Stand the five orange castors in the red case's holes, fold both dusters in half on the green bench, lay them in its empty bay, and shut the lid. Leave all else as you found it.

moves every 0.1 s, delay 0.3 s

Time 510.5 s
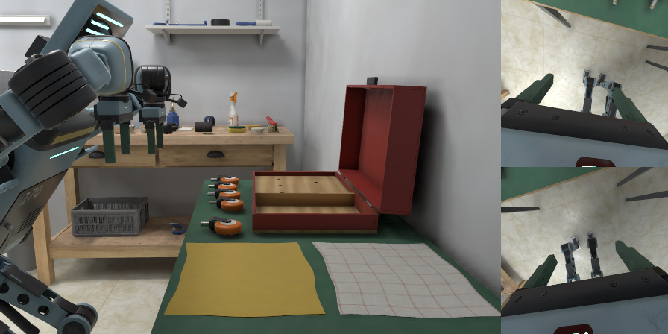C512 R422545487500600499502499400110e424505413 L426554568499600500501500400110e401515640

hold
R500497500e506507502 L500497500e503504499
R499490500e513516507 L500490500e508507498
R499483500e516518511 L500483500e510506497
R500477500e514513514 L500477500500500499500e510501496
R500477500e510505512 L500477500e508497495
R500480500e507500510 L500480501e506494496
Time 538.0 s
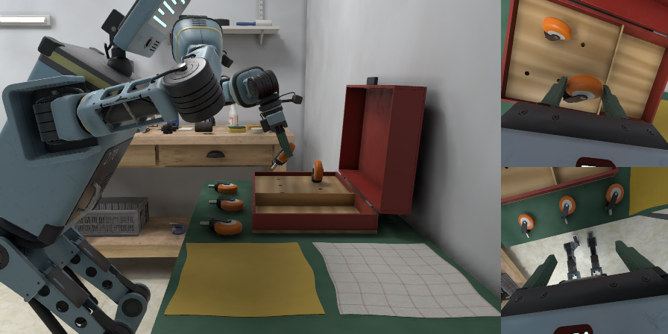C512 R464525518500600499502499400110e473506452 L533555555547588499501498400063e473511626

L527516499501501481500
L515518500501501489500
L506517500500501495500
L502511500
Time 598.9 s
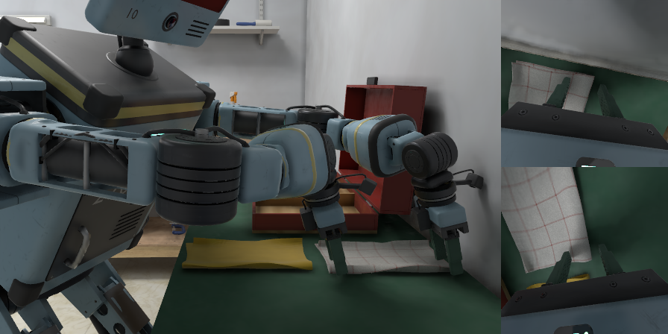C512 R541588433526597502501501400052e485530368 L593589435526596503500503400053e538530499

hold
R500503502 L500503502
R500503506 L500503506
R500503509500500501482 L500503509500500500481
R500503511 L501503511
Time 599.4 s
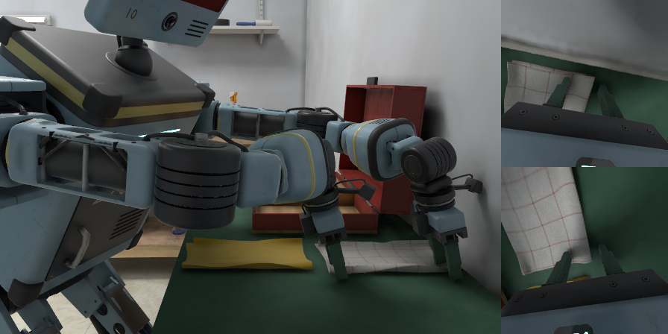C512 R541589432526596502501502400052e484531368 L593590435527596503500503400053e538530499

R500503510499500500469 L501503509500500500473
R500503506 L501503507
R500503503499500500490 L501504506500499500490
R500504502500500501492 L501504506500499501491
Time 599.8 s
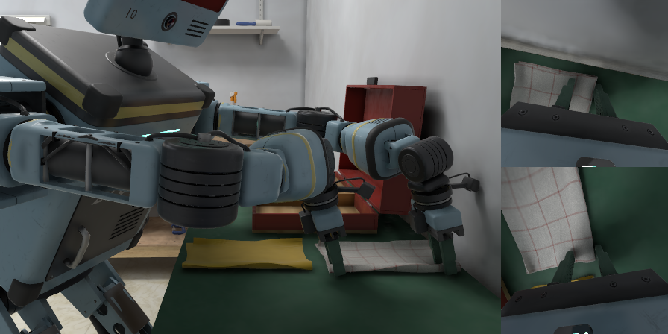C512 R541589436526597502501502400028e486531372 L593590438527596503500503400028e538530503

R500504501500500501494 L501504504500500501494
R500504501500500501495 L502504503501500500495
L502504503
hold
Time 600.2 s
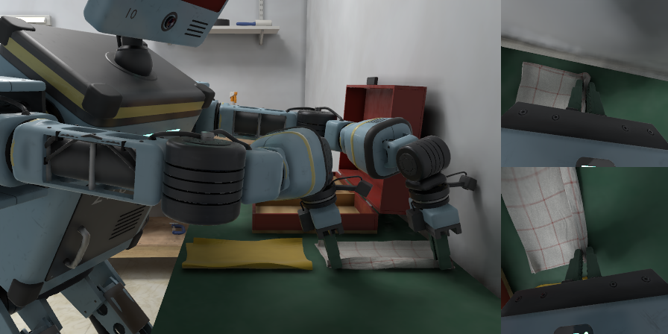C512 R541589438526597502501502400009e486531372 L592590439527596502500503400010e539531504

hold
R500500503500500500500 L502500503
R500495504499500499490 L502495505
R500487505499500498500 L502488506499500500490
R500479506499500497500 L501480506
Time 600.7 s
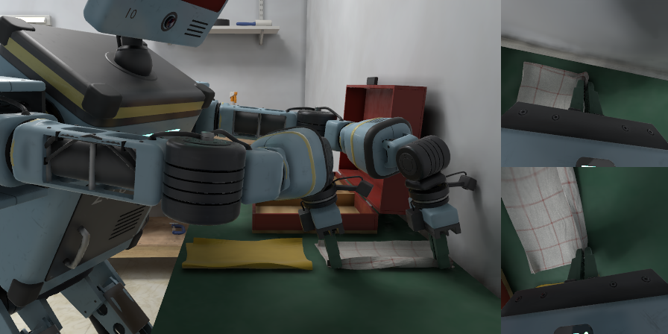C512 R541589438526597502501502400003e486531373 L592590440527596503499503400005e539530505

R500472507499500497500 L500472506
R500467507499500496500 L499468507
R500465507499500495500 L500465508499500500500
R501464508499500495500 L500464508e501480507
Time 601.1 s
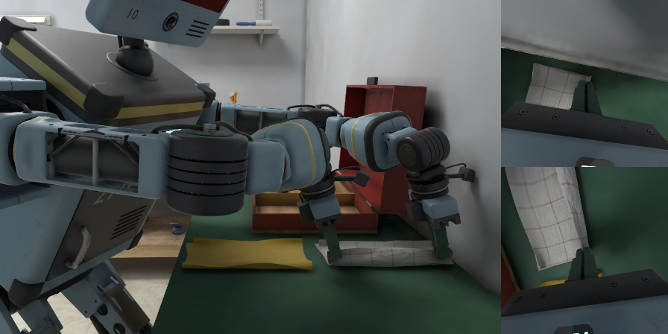C512 R541582440529596500501500400002e487526374 L593583442527596502499502400003e539527508

R501463508499500495500 L500464508e500479506
R501462507499500494500 L500463507
R501462507500500494500 L499463507
R500461507500500494500 L499462507
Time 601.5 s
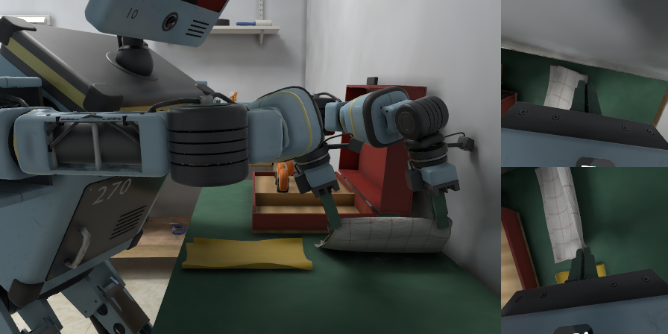C512 R541569443535594499501499400002e487519375 L593570445527596501500501400003e539521511

R496464506501500494500 L496465507501499499500
R491469504502499495500 L491469506502498496500
R484476500504497496500 L482476505504498492500e498484509
R477483498506496497500 L475483504506497489500
